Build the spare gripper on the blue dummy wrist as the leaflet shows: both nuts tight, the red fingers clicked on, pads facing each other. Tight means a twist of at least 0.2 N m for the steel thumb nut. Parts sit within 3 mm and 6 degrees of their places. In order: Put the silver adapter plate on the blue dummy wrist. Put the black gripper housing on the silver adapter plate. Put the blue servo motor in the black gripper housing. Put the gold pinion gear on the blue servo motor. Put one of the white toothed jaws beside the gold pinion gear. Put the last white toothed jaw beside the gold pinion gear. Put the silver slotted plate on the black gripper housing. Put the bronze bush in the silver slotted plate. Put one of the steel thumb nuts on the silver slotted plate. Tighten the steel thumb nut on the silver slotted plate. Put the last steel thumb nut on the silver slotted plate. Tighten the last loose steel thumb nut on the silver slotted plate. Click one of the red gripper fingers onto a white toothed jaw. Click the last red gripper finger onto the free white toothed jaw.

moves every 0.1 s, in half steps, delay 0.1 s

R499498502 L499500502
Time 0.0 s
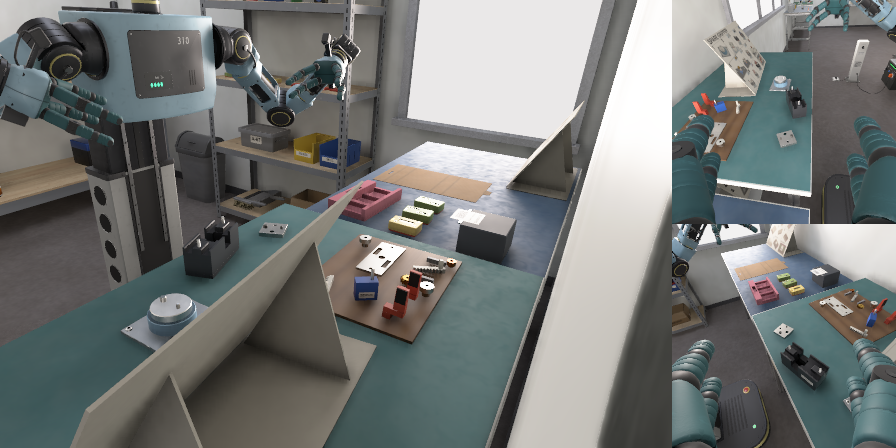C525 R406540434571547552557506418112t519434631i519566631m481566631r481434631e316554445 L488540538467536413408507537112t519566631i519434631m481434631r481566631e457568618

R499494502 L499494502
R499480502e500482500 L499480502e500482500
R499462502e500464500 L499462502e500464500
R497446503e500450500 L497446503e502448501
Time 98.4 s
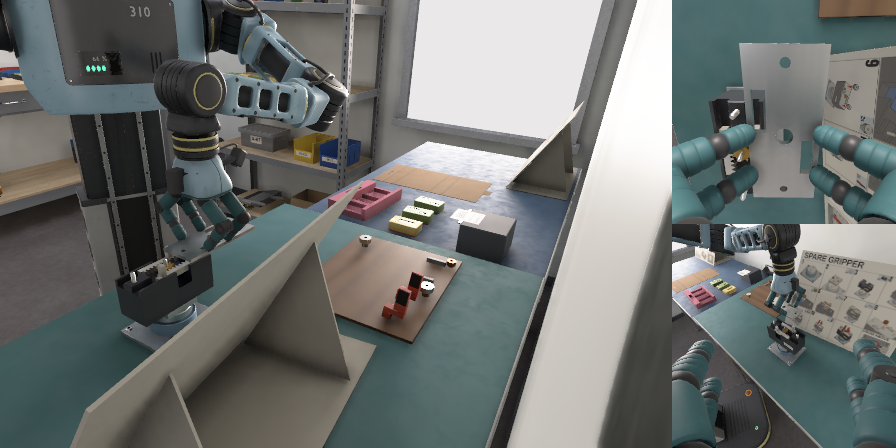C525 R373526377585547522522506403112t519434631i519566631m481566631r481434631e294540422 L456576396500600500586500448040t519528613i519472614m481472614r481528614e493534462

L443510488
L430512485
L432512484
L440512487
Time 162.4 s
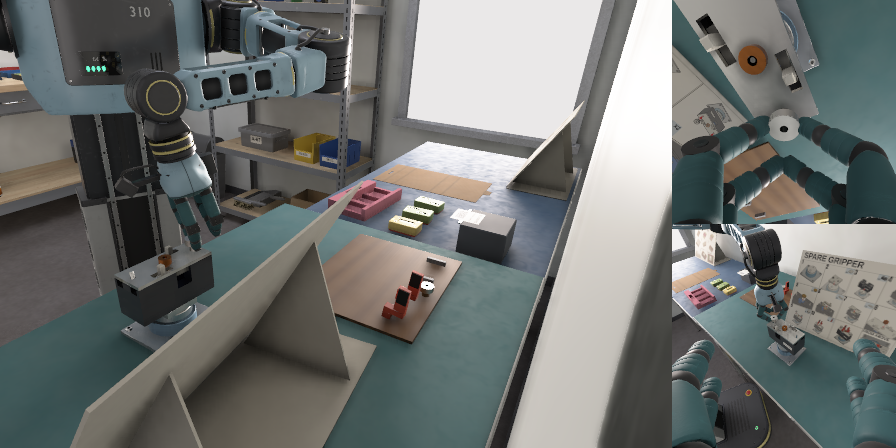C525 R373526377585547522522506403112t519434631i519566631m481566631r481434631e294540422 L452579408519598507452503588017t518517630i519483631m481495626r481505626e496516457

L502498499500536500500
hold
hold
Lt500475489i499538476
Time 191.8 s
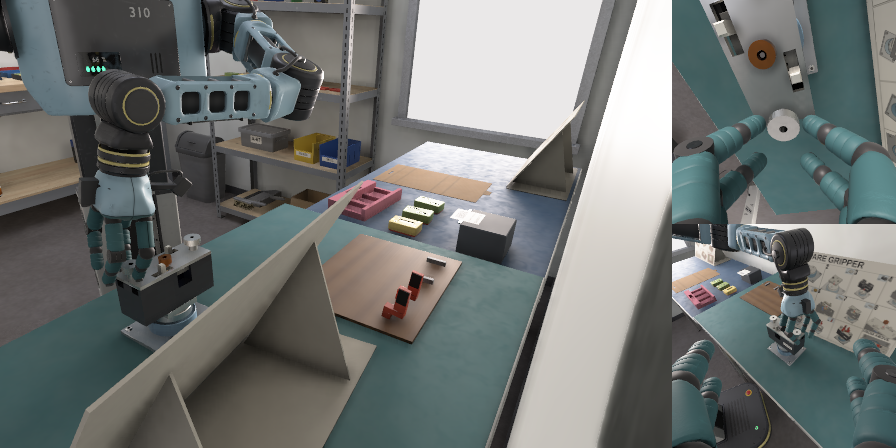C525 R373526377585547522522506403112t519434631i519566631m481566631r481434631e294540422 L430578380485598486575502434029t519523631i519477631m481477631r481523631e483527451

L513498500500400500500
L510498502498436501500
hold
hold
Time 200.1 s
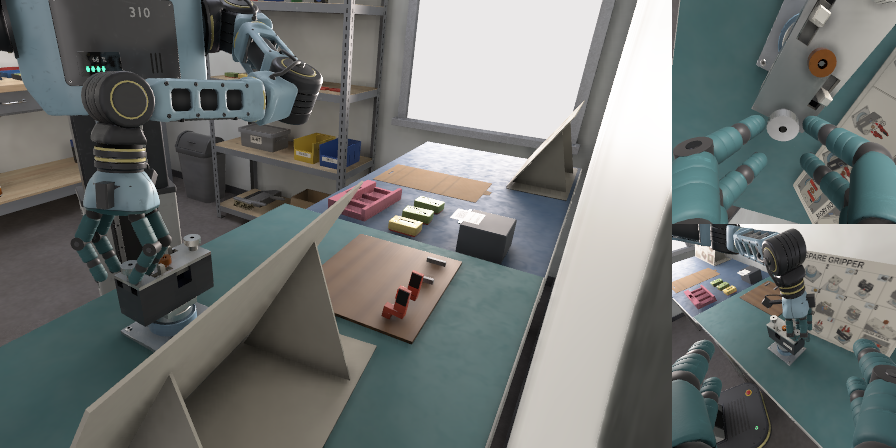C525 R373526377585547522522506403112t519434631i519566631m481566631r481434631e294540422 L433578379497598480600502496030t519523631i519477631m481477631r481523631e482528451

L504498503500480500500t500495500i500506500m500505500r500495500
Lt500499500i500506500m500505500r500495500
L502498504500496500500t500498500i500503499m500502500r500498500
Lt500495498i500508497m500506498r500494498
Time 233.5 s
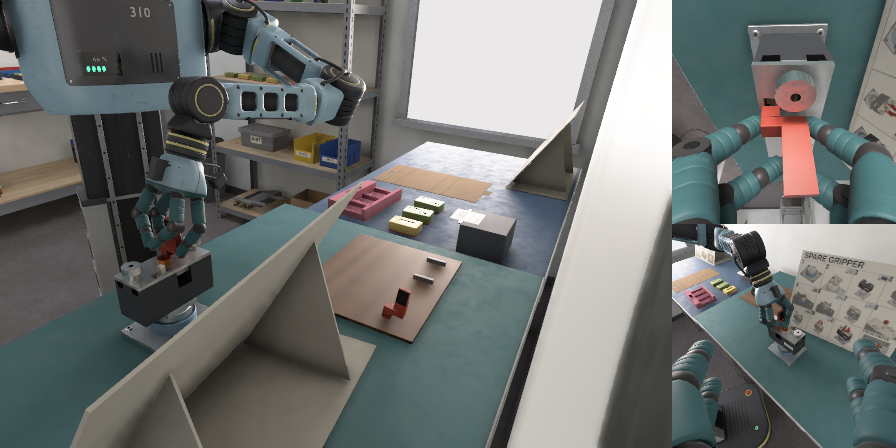C525 R373526377585547522522506403112t519434631i519566631m481566631r481434631e294540422 L439578397479590463585498447029t518522631i519477630m481495625r481505625e502533474

hold
L501510502
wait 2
L501504502
L501498502
L501496502
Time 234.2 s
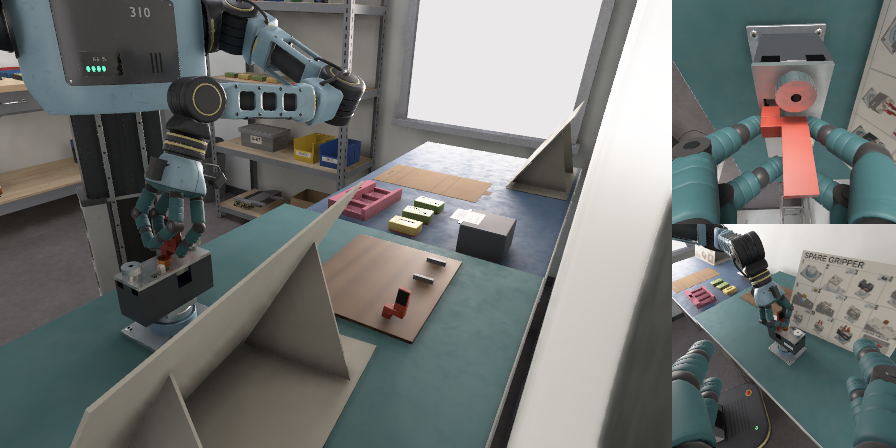C525 R373526377585547522522506403112t519434631i519566631m481566631r481434631e294540421 L439578397479590462584497446029t518522631i519477630m481495625r481505625e502533474

L501496502
hold
hold
hold
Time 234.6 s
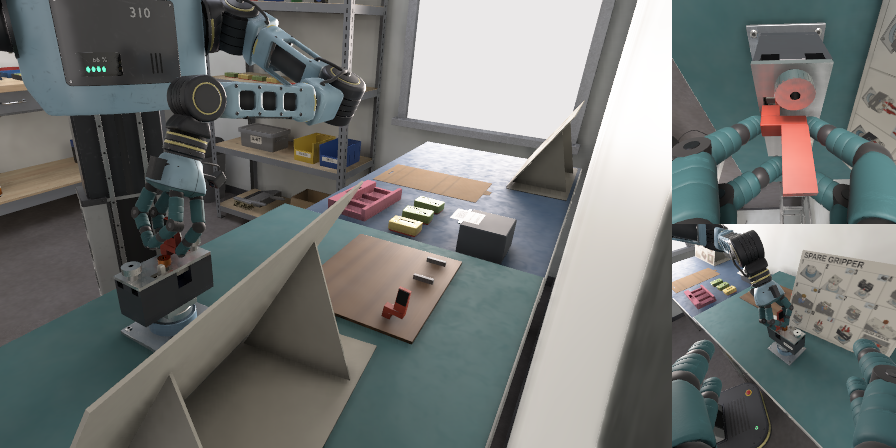C525 R373526377585547522522506403112t519434631i519566631m481566631r481434631e294540421 L439577397479590462584497446029t518522631i519477630m481495625r481505625e502533474

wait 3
L502498504
hold
hold
Lt500486495i500523491m500511494r500490494
Lt500501500i500501500m500499500r500499500
Lt500502500i500498500m500498500r500502500
Lt500504500i500496500m500496500r500504500
Lt500508500i500492500m500486503r500515503
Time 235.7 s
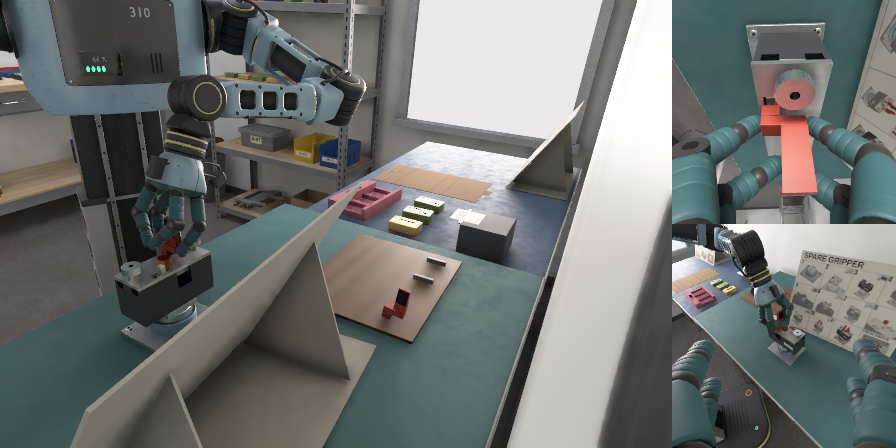C525 R373526377585547522522506403112t519434631i519566631m481566631r481434631e294540422 L439577397479590462584497447033t518524631i519475631m481492626r481506626e502533474

Lt500508500i500491500m500483504r500518504
Lt500503500i500496500m500483504r500517504
Li500501500m500488503r500512503
Lr500508501
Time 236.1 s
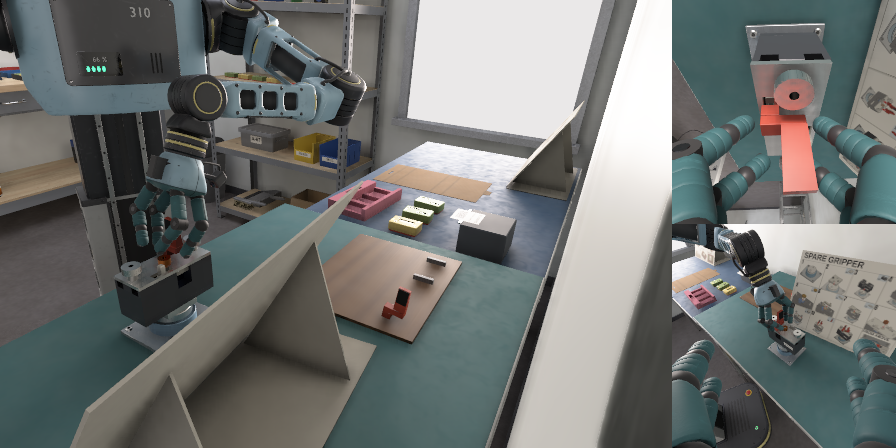C525 R373526377585547522522506403112t519434631i519566631m481566631r481434631e294540422 L439577397479590462584497446048t518532631i519467631m481478629r481522629e502533474

Lm500496501r500505501
hold
Lm500498500
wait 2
L500482504t500501500i500499500m500498500r500502500
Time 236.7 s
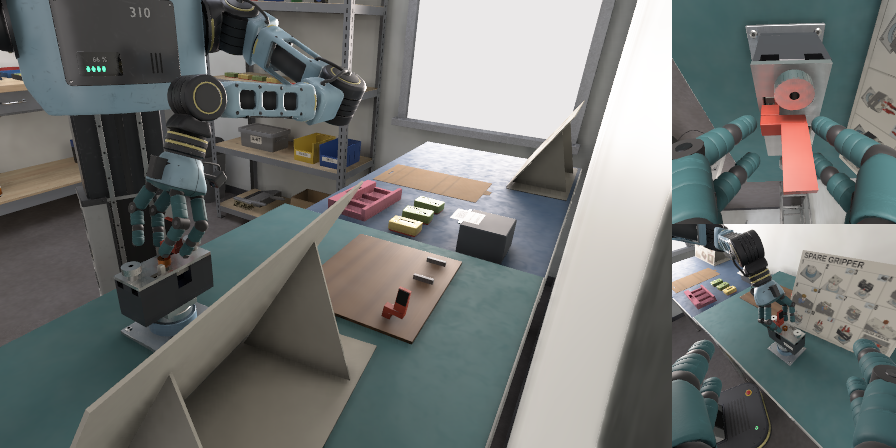C525 R373526377585547522522506403112t519434631i519566631m481566631r481434631e294540422 L439577397479590462584497446044t518530631i519470631m481470631r481530631e502533474

L500462504e505478491
L502436504
L505420506501500497500i500499500
L528424526505498491500
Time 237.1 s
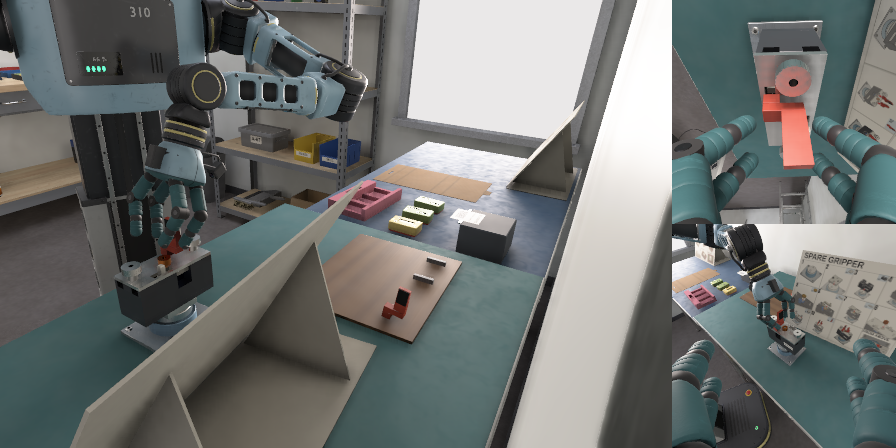C525 R373526377585547522522506403112t519434631i519566631m481566631r481434631e294540422 L440570397479590462584497447046t518531631i519469631m481469631r481531631e503529473

L556438550508496485500
L586462571509494482500
L610482582510492484500
L627496580510492484500
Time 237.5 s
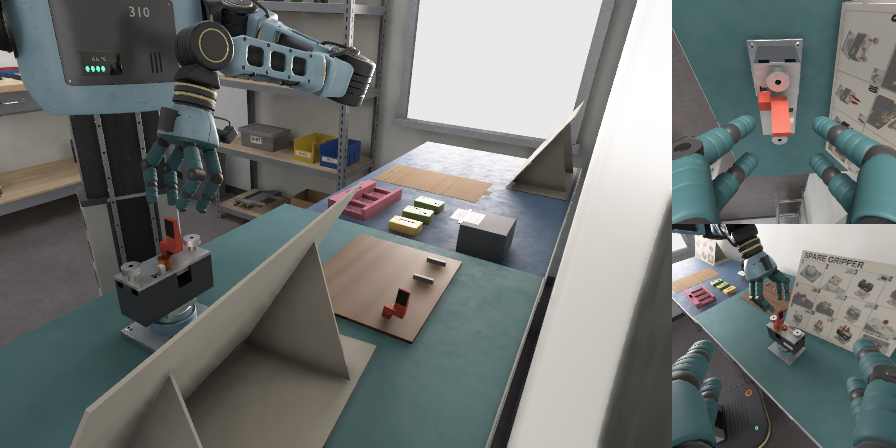C525 R373526377585547522522506403112t519434631i519566631m481566631r481434631e294540422 L447561403486592464585492448046t518531631i519469631m481469631r481531631e508524477

L636504571509492487500
L641510555507492488500
L646516539506492490500
L650520520505492491500
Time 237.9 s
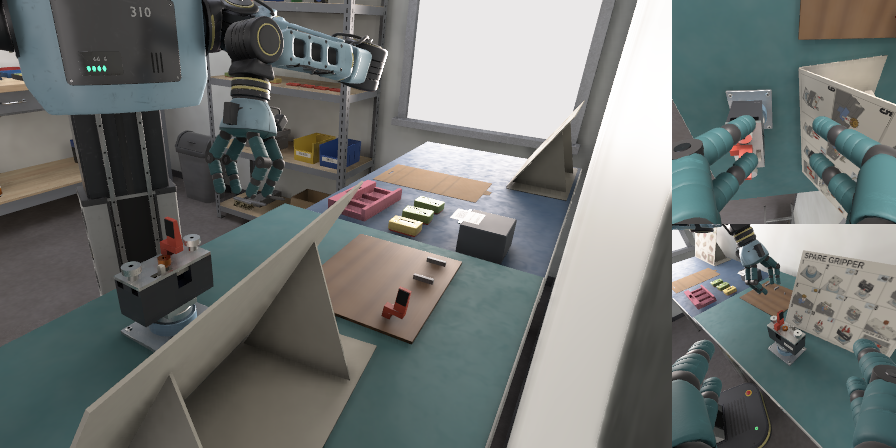C525 R373526377585547522522506403112t519434631i519566631m481566631r481434631e294540422 L470561415495595468587488452046t518531631i519469631m481469631r481531631e514520496

L651526503504494494500
L649532485501494497500
L643538469500494500500e501498502
L638546454498494505500
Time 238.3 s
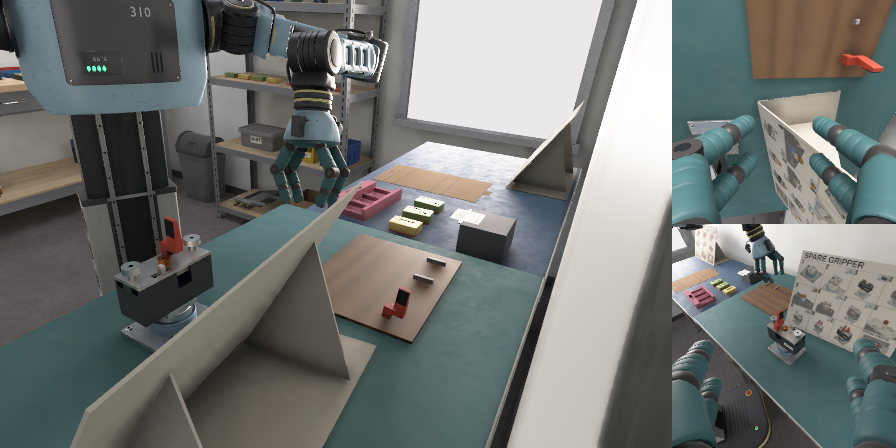C525 R373526377585547522522506403112t519434631i519566631m481566631r481434631e294540422 L496565416499595470588486455046t518531631i519469631m481469631r481531631e515518507

L629552445497496513500
L612560442499498521500
L596564446500500527500
L572568456499500530500
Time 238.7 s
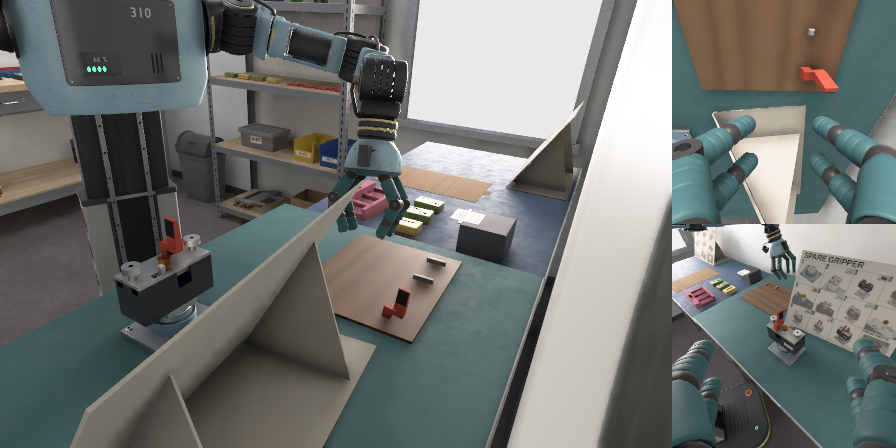C525 R373526377585547522522506403112t519434631i519566631m481566631r481434631e294540422 L520575406490595471590496456046t518531631i519469631m481469631r481531631e514522496

L552568465501502529500
L530562479499500521500
L514552488499500512500
L504534496500500504500
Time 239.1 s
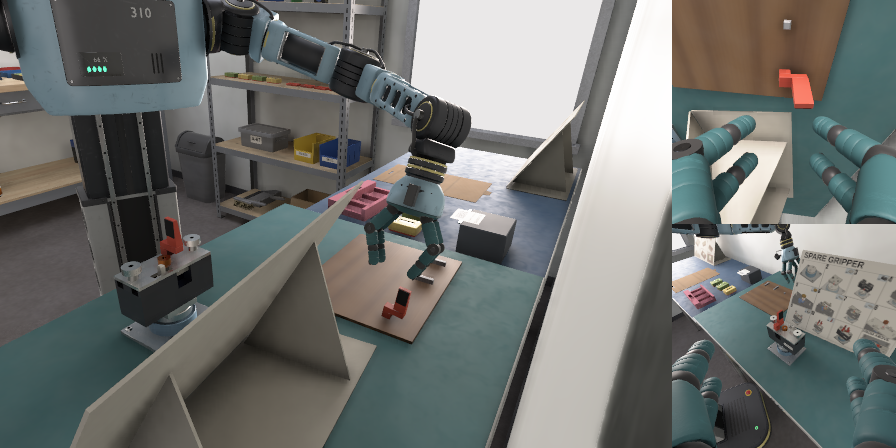C525 R373526377585547522522506403112t519434631i519566631m481566631r481434631e294540422 L529585400475593472589510455046t518531631i519469631m481469631r481531631e511525485

hold
hold
hold
hold
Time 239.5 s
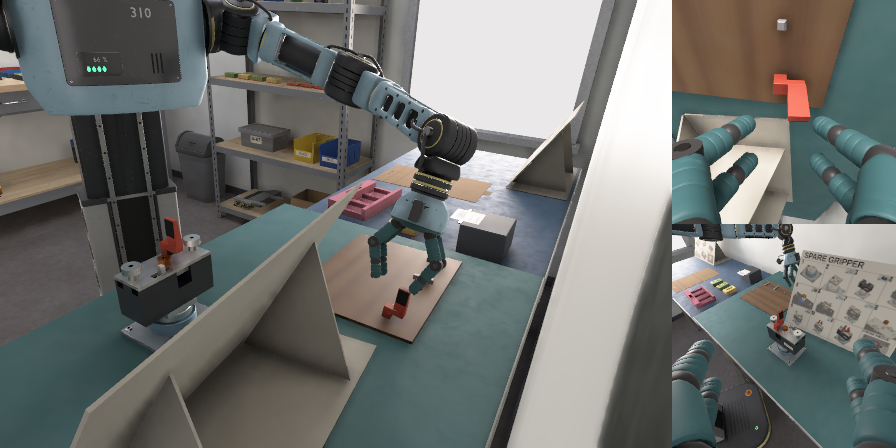C525 R373526377585547522522506403112t519434631i519566631m481566631r481434631e294540422 L529589399473592472589512455046t518531631i519469631m481469631r481531631e509527482

hold
hold
L496500502
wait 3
L498516501500502500500
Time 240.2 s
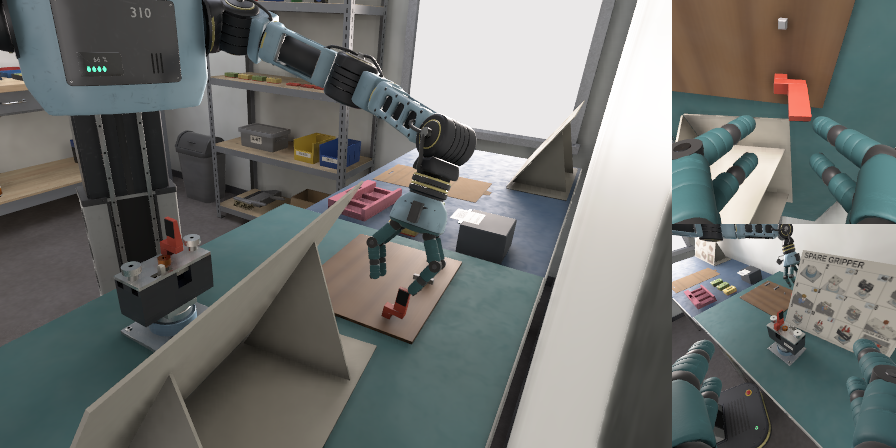C525 R373526377585547522522506403112t519434631i519566631m481566631r481434631e294540422 L529590399473592472589512455046t518531631i519469631m481469631r481531631e509527482

L498534501500506500500
L496546502
L498548501500504500500
L498546501
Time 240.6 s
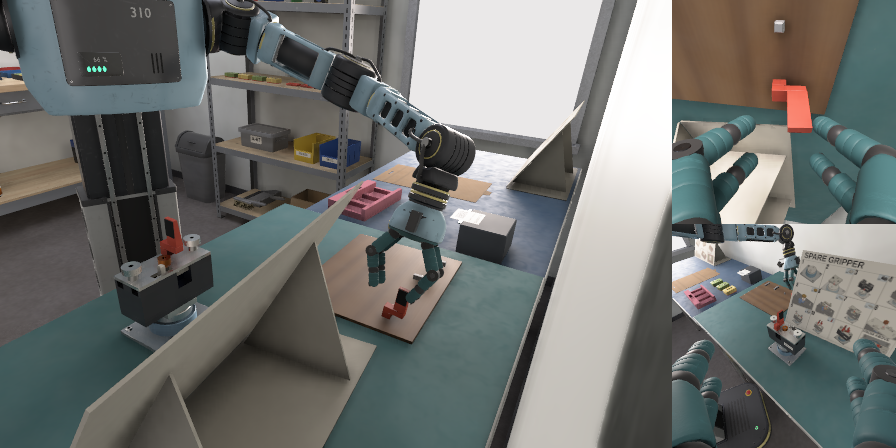C525 R373526377585547522522506403112t519434631i519566631m481566631r481434631e294540422 L529594399472592472588512453046t518531631i519469631m481469631r481531631e507528480

L499544503500502500500
L499536503
L499528503
L499518503
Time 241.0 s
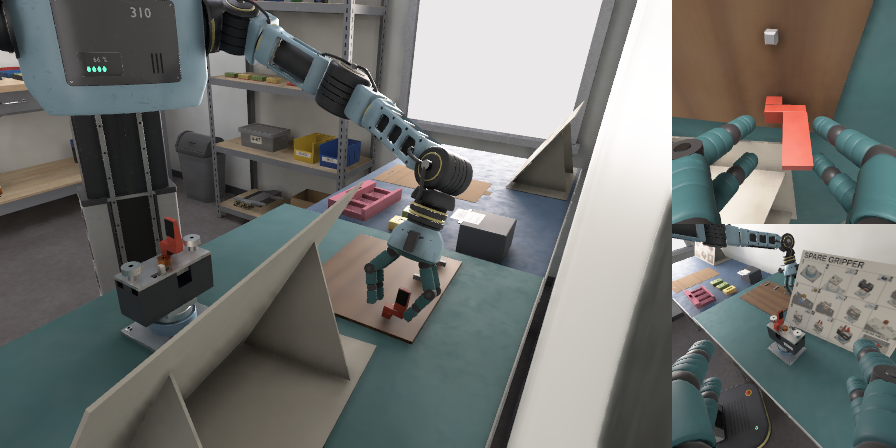C525 R373526377585547522522506403112t519434631i519566631m481566631r481434631e294540422 L529602399471592473587513452046t518531631i519469631m481469631r481531631e505531477

hold
hold
hold
hold
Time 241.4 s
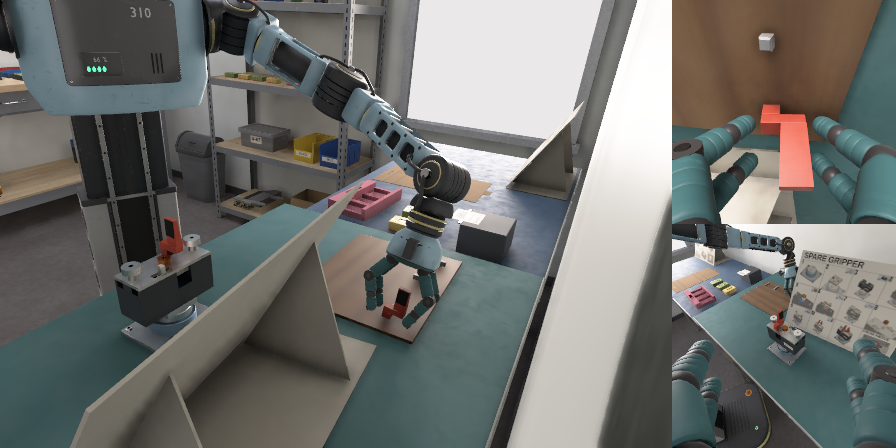C525 R373526377585547522522506403112t519434631i519566631m481566631r481434631e294540422 L529605399472592473587513452046t518531631i519469631m481469631r481531631e504532475

Lt500489500i500512500m500512500r500488500
hold
Lt500495500i500505500m500505500r500495500
Lt500496499i500509498m500508498r500492498
Lt500488495i500521492m500518493r500482493
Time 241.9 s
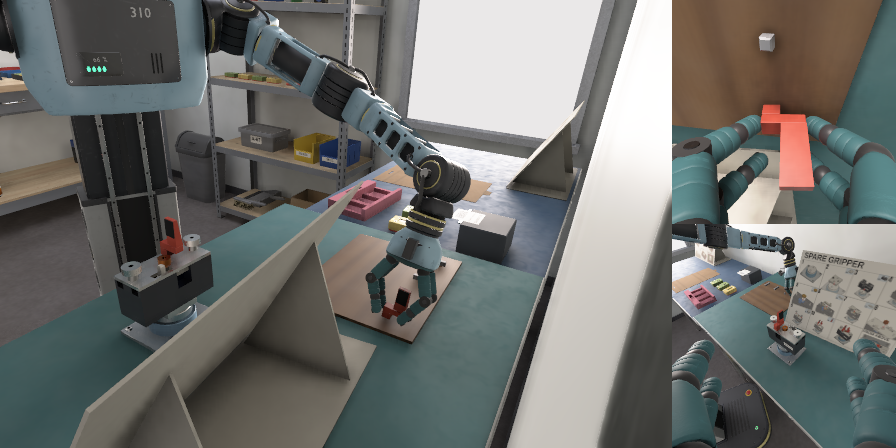C525 R373526377585547522522506403112t519434631i519566631m481566631r481434631e294540422 L529605399472592473587513452033t518524631i519475631m481478631r481522631e504532476

Lt500480492i500532486m500528487r500472487
hold
Lt500478492i500534484m500516492r500484492
Li500534485m500513494r500487494
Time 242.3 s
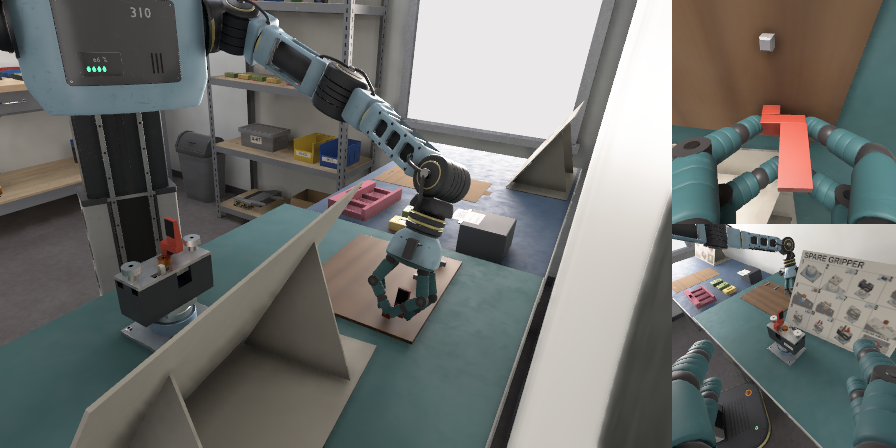C525 R373526377585547522522506403112t519434631i519566631m481566631r481434631e294540422 L529605399472592473587513452029t518522630i519476631m481494625r481505625e504532476

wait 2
Lt500481493i500532486m500511494r500489494
Lt500482495i500531487m500495503r500505503
Lm500489504r500511504
Lm500488504r500512504
Lm500488504r500512504
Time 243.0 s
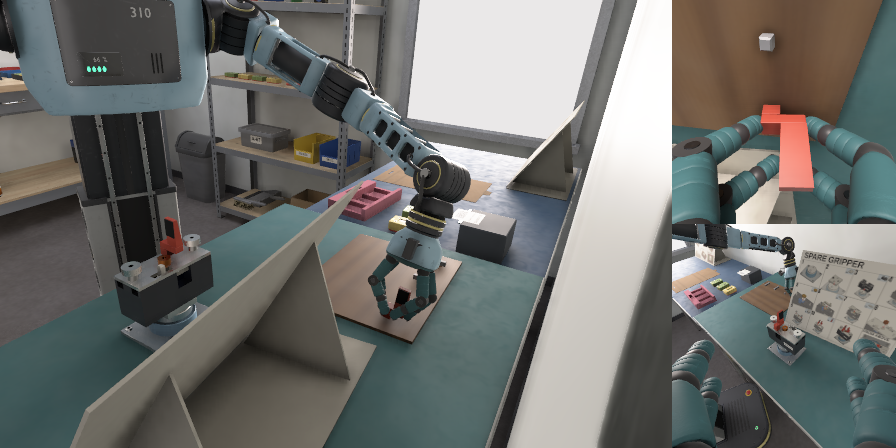C525 R373526377585547522522506403112t519434631i519566631m481566631r481434631e294540422 L529605399472592473587513452030t518522631i519476631m481489628r481511628e504532476

Lm500488503r500512503
Lm500488503r500512503
Lm500488502r500512502
Lm500487501r500513501
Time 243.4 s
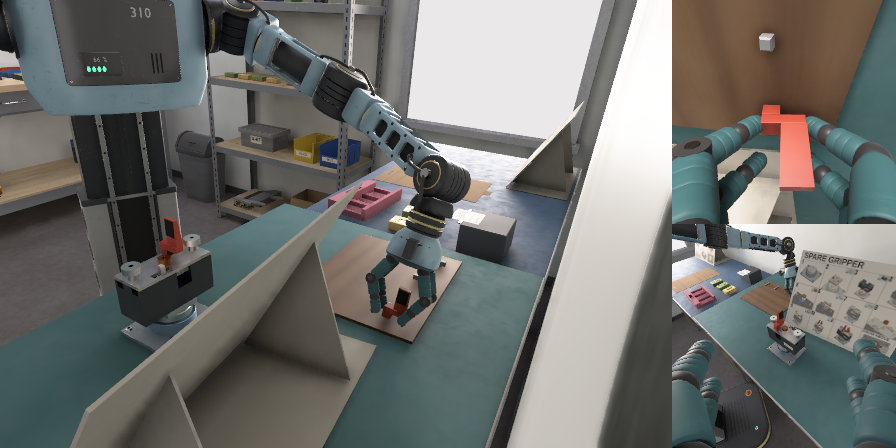C525 R373526377585547522522506403112t519434631i519566631m481566631r481434631e294540422 L529605399472592473587513452030t518522631i519476631m481475632r481525632e504532476

Lm500488501r500512501
hold
hold
hold
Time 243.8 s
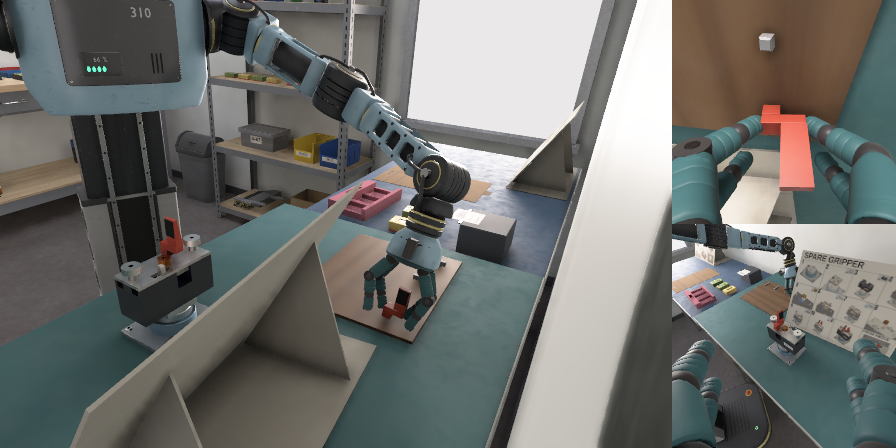C525 R373526377585547522522506403112t519434631i519566631m481566631r481434631e294540422 L529605399472592473587513452030t518522631i519476631m481463633r481537633e504532476

hold
L498482501m500489498r500511498
L498462501
L497436504499502498500
L495416507498504496500
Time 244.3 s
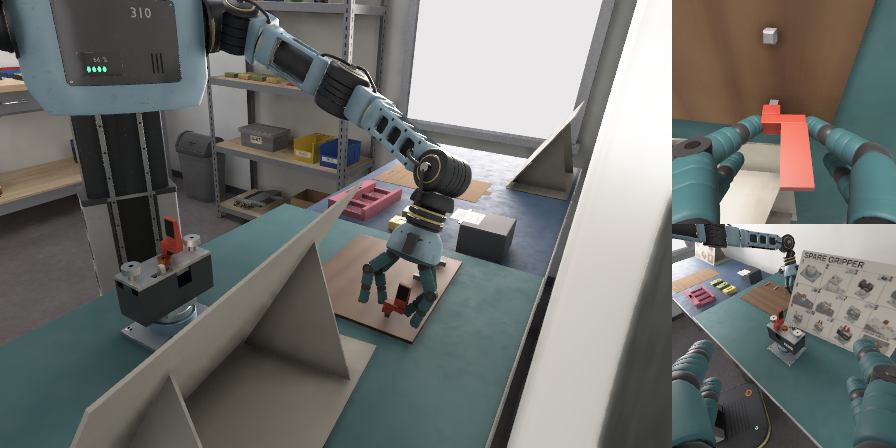C525 R373526377585547522522506403112t519434631i519566631m481566631r481434631e294540422 L528599399472592473587512452030t518522631i519477631m481453632r481547632e506530478

L485396514496512488500
L471382523497524479500
L451374536496542469500
L434376546497558462500
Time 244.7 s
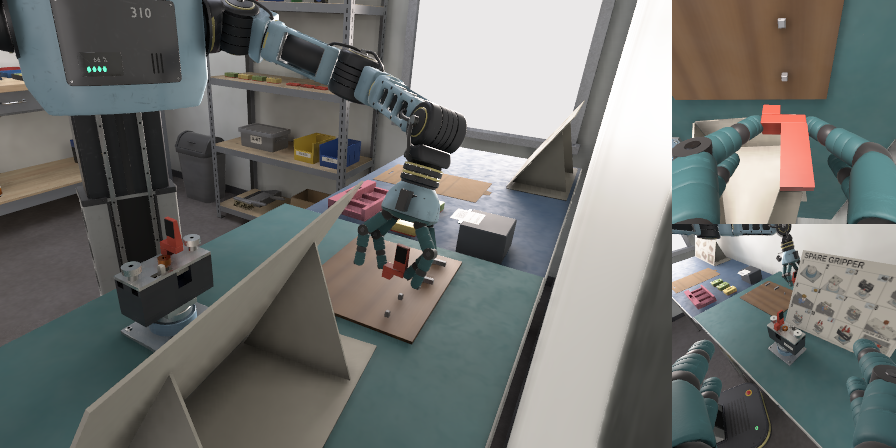C525 R373526377585547522522506403112t519434631i519566631m481566631r481434631e294540422 L526583401478594473583504444029t518522631i519477631m481452631r481548631e511525486

L420388551498572459500
L413402550498580461500
L409420545502586463500
L409434541505590469500
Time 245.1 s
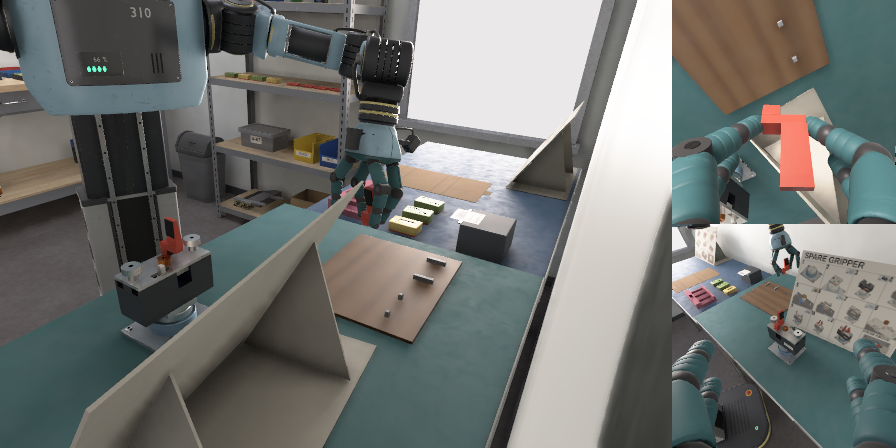C525 R373526377585547522522506403112t519434631i519566631m481566631r481434631e294540422 L512564409492597477552485416029t518522631i519477631m481451631r481549631e515517498

L407448533508592471500
L409456527510592475500
L409464518509594478500
L410468513511594481500
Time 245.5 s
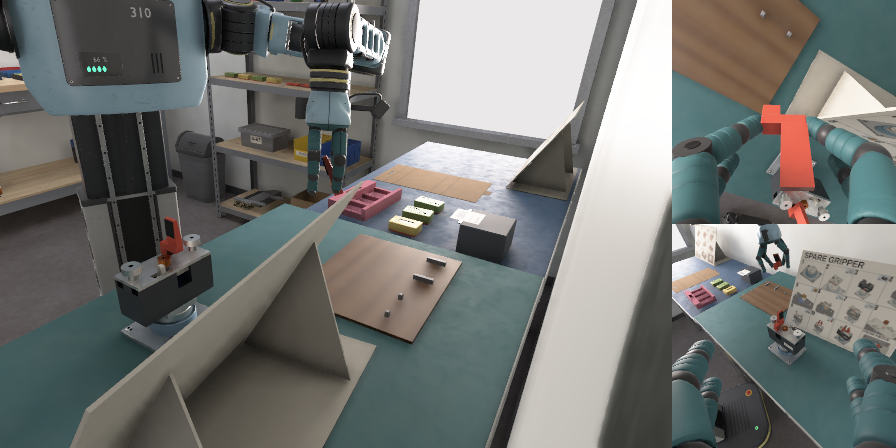C525 R373526377585547522522506403112t519434631i519566631m481566631r481434631e294540422 L497555415499599483498483401029t518522631i519477631m481451631r481549631e516514498

L411476504512594483500
L411482500513594485500
L411488491513592487500
L412492485514592488500e478484424
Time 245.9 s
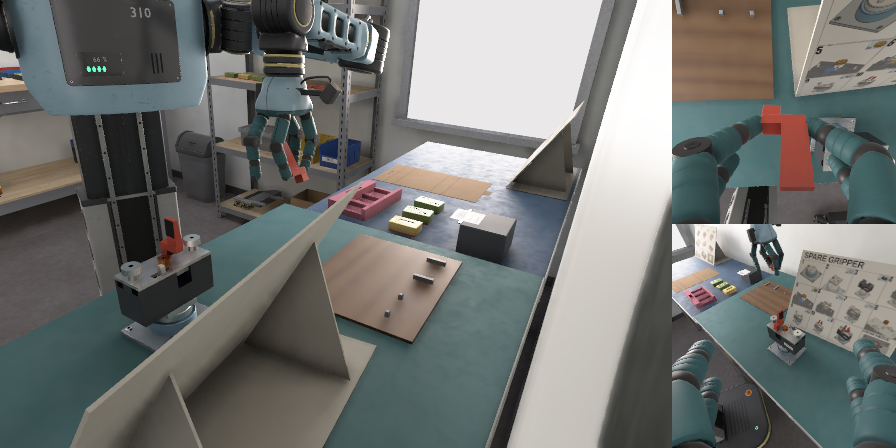C525 R373526377585547522522506403112t519434631i519566631m481566631r481434631e294540422 L481552415502599490444493417029t518522631i519477631m481451631r481549631e515512489

L412498476515592490500e469486415
L414504471518592491500
L413510465521590494500e449476402
L415516459524590495500e441472402
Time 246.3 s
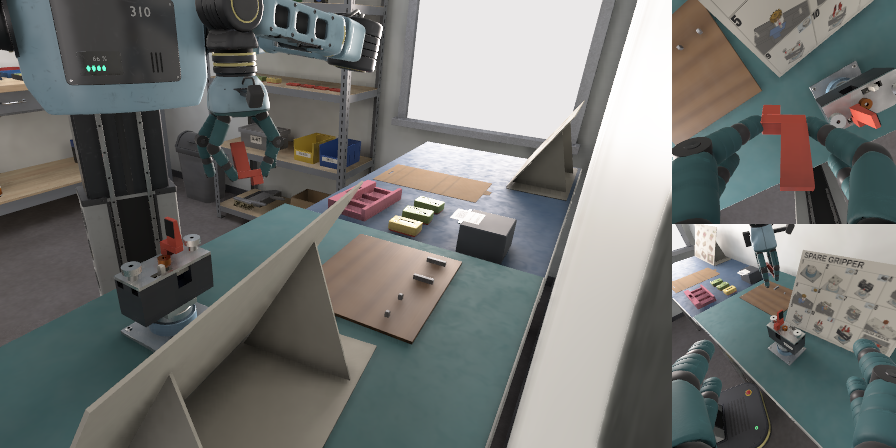C525 R373526377585547522522506403112t519434631i519566631m481566631r481434631e294539422 L466552411505600498409504459029t518522631i519477631m481451631r481549631e509510475

L418522451528590497500e428466399
L420530446530588498500e412476398
Re498496501 L424542441536582500500e391480397
L429552442540576500500e375494405
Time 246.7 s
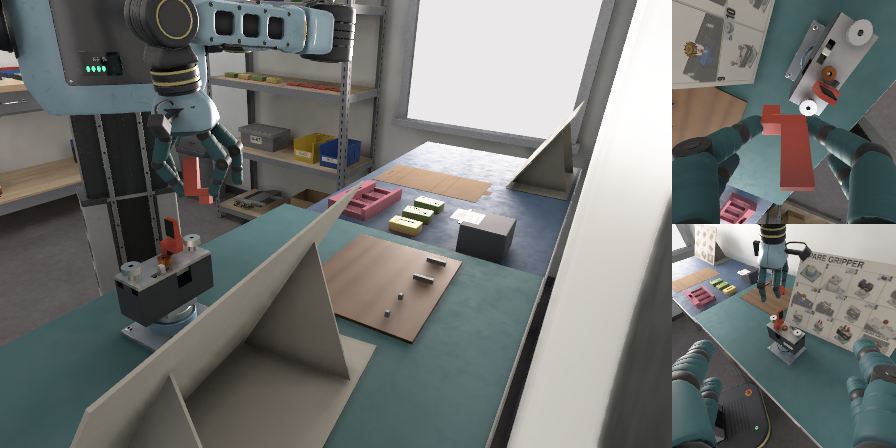C525 R373526377585547522522506403112t519434631i519566631m481566631r481434631e294540422 L452556403511599513401509513029t518522631i519477631m481451631r481549631e497505457

L443560448538560501500e373510420
L455562460531546500500
L474560475521528501500
L488550488511516499500
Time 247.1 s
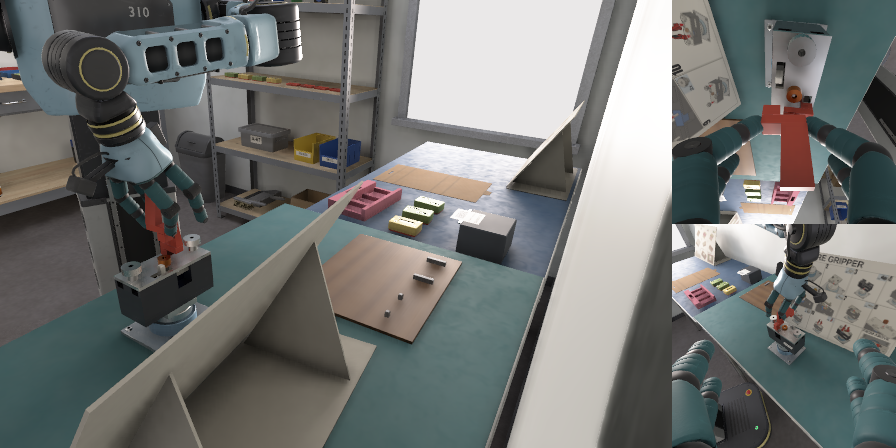C525 R373526377585547522522506403112t519434631i519566631m481566631r481434631e294539422 L442566394518593531412501548029t518522631i519477631m481451631r481549631e476506443

L497532499
hold
L501504502498500501500
hold
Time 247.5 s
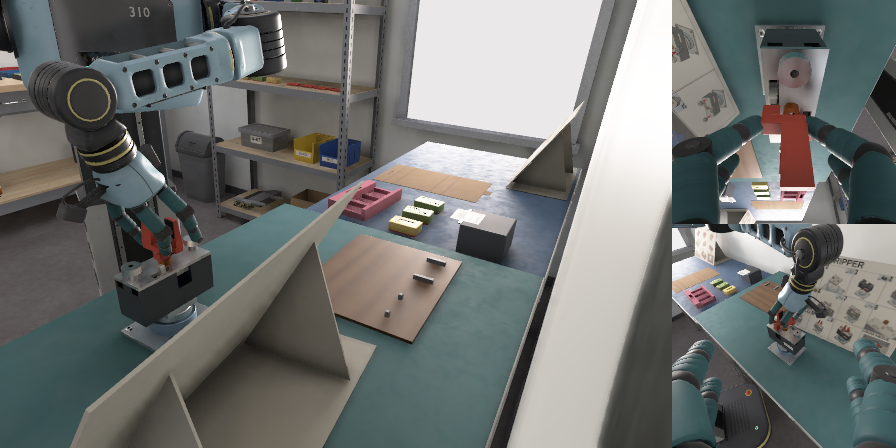C525 R373526377585547522522506403112t519434631i519566631m481566631r481434631e294539422 L441572393520592533415500552029t518522631i519477631m481451631r481549631e469509440

L499500503
hold
L500502504
L499506503500496500500
L496508502
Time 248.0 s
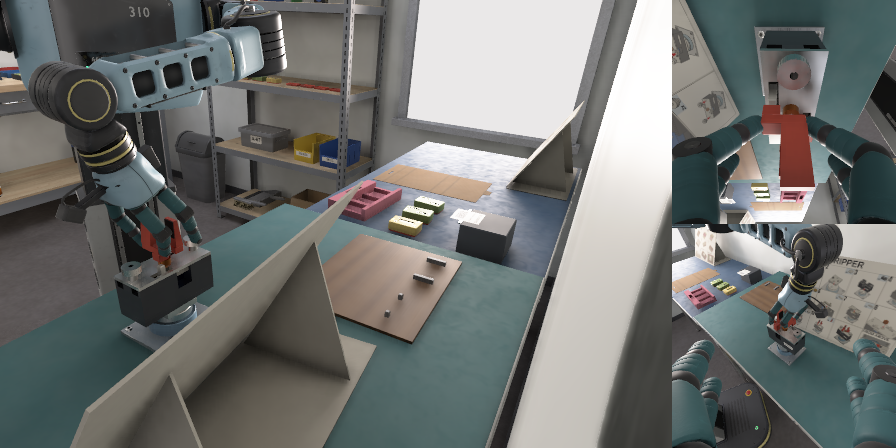C525 R373526377585547522522506403112t519434631i519566631m481566631r481434631e294539422 L441572393520592533415500552029t518522631i519477631m481451631r481549631e469509440

L496508502
L499510503
L502510504
L502512504500500500500
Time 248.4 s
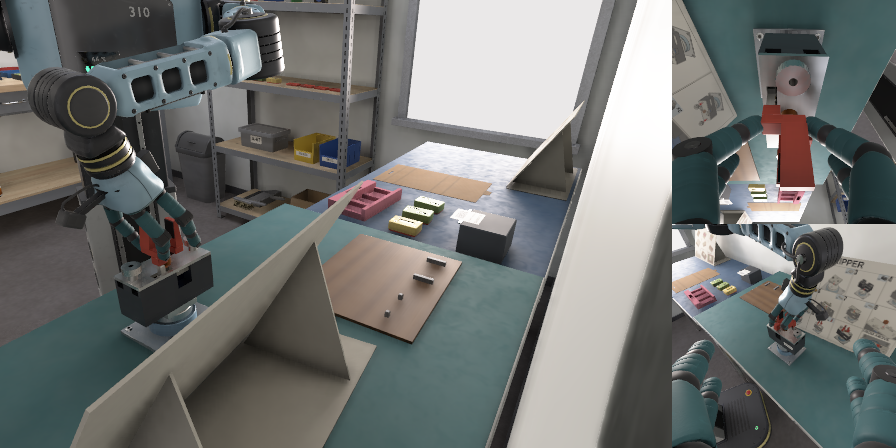C525 R373526377585547522522506403112t519434631i519566631m481566631r481434631e294539422 L441574393519592533414500550029t518522631i519477631m481451631r481549631e468510440

L502512504
L502514504
L502518504
L502520504
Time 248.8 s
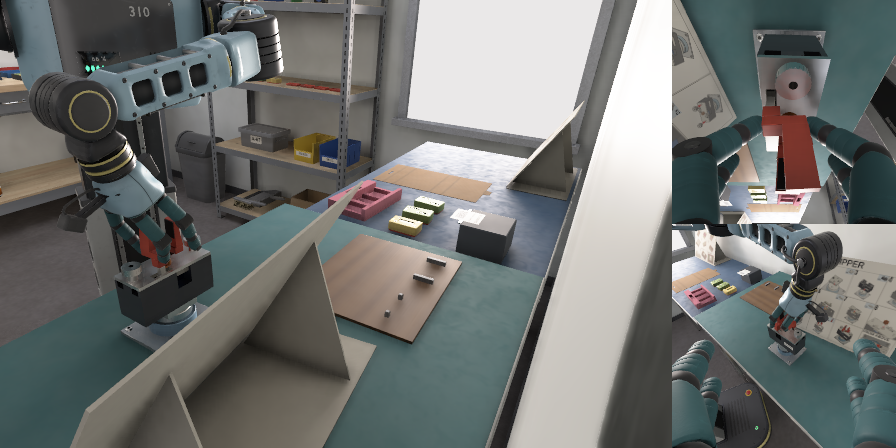C525 R373526378585547522522506403112t519434631i519566631m481566631r481434631e294539422 L441575393519592533414500550029t518523631i519478630m481451631r481549631e468511440

L504520503
L504518503
hold
hold
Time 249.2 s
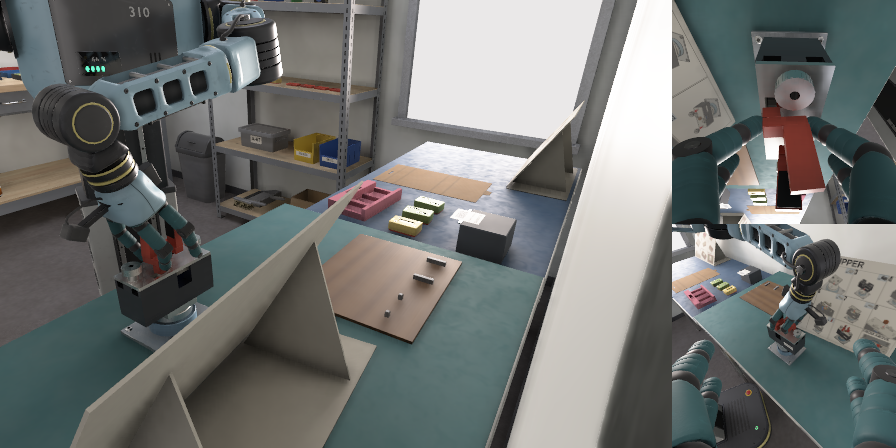C525 R373526377585547522522506403112t519434631i519566631m481566631r481434631e294539422 L441578393519592533414500550030t518524631i519478630m481451631r481549631e467512440

hold
hold
hold
L502500504
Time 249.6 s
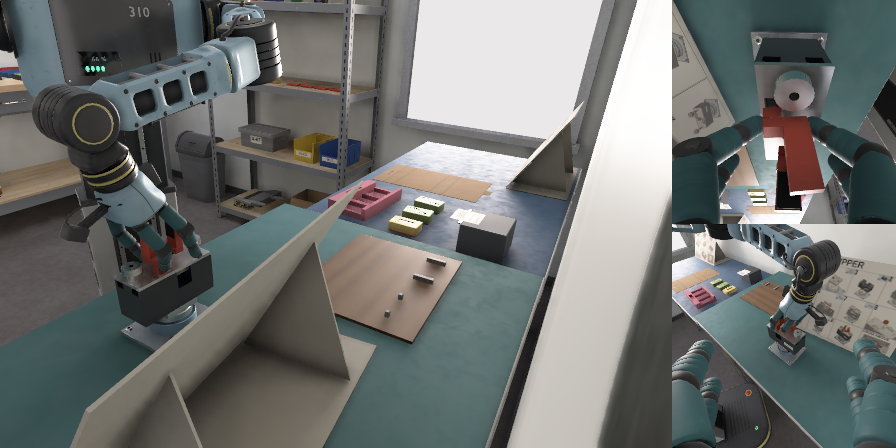C525 R373526377585547522522506403112t519434631i519566631m481566631r481434631e294539422 L441578393519592533414499550030t518524631i519478630m481451631r481549631e467512440

L502496504
L502494504
hold
hold
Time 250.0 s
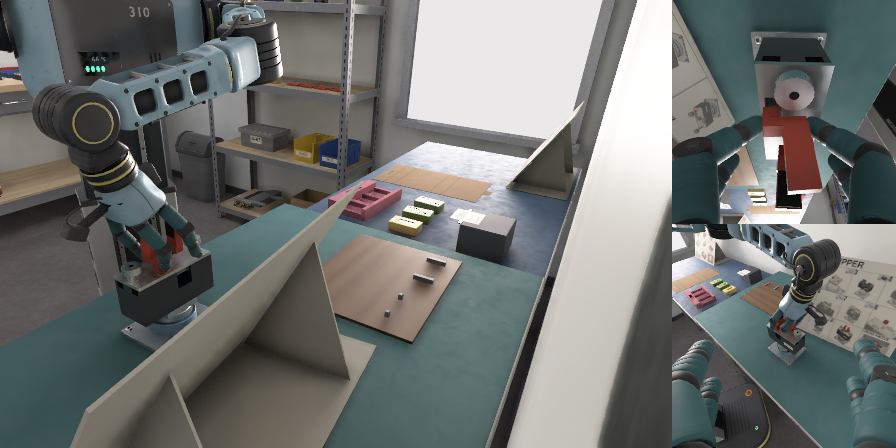C525 R373526377585547522522506403112t519434631i519566631m481566631r481434631e294539422 L441578393519592534414499551030t518523631i519477631m481451631r481549631e468512440

L502496504
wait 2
Lt500490497i500516495
Lt499500500i500500499
Lt500502500i500498500m500498500r500502500
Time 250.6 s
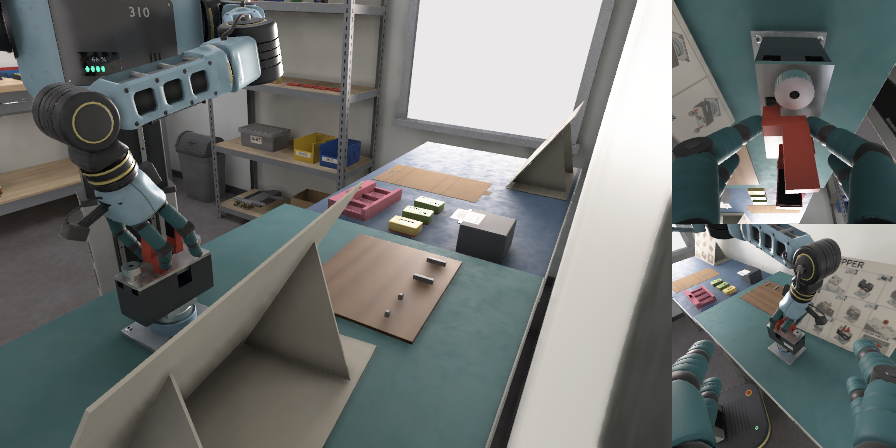C525 R373526377585547522522506403112t519434631i519566631m481566631r481434631e294539422 L441577393519592534414499550030t518523631i519477631m481451631r481549631e468512440

Lt500504500i500496500m500496500r500504500
Li500498500m500499500r500501500
Lm500503500r500497500
Lt501509500i500491500m500507500r500493500
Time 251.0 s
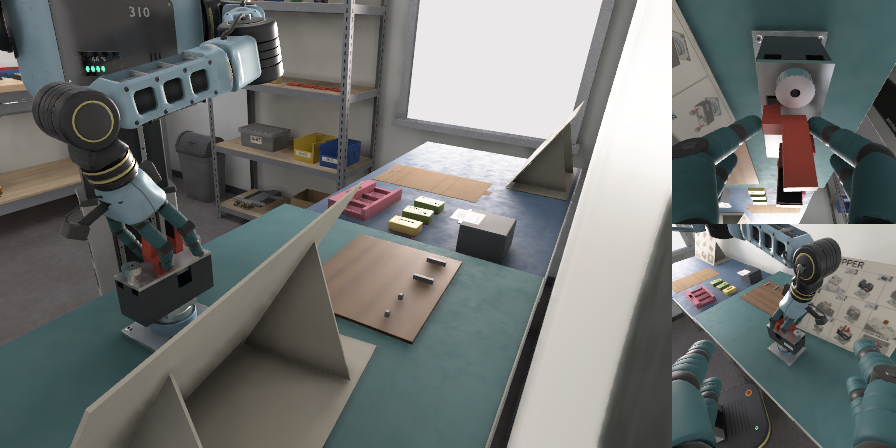C525 R373526377585547522522506403112t519434631i519566631m481566631r481434631e294539422 L441577393519592534414499550037t518527631i519474631m481449631r481551631e468512440

Li500491500m500509500r500491500
Li500492500m500510500r500490500
Lm500509500r500491500
hold
